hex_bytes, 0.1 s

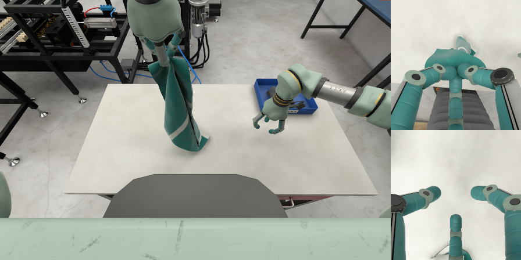R 290 576 389, 0 100 0, -41 0 -91, 46, tips 0 -31 146, 27 16 146, -26 15 146. L -71 239 361, 0 95 32, 80 -19 56, 1, tips 0 11 144, 5 -5 142, -6 -4 143. Base. Head 0 57. Camera 1505, 0 84 54, 100 0 0

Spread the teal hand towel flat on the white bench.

800800800800800800ADF80080080080080080080080080080F7168BB82A7BF7BBE35800800800800800800800800800800800800800800
